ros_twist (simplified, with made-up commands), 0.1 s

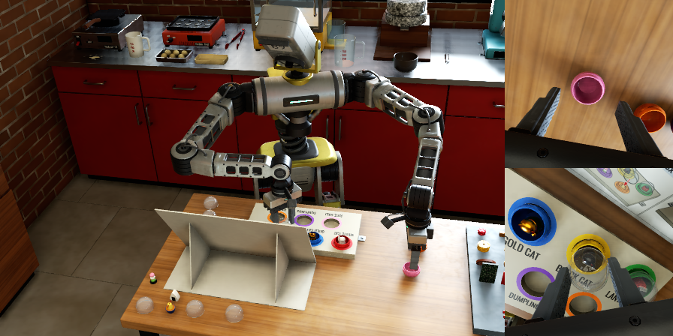R 378 -105 916, 0 0 -100, 42 -91 0, 46. L 579 238 908, 0 0 -100, -97 26 0, 68. Base. Camera 1750 -257 2034, -83 4 -55, 9 99 -7

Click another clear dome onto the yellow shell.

right_twist: {linear: {x: 0.000, y: 0.009, z: -0.064}, angular: {x: 0.00, y: 0.00, z: 0.00}}
right_gripper: {position: 0.037}
left_twist: {linear: {x: 0.000, y: 0.000, z: 0.000}, angular: {x: 0.00, y: 0.00, z: 0.00}}
left_gripper: {position: 0.068}
cmd_vel: {linear: {x: 0.000, y: 0.000}, angular: {z: 0.00}}
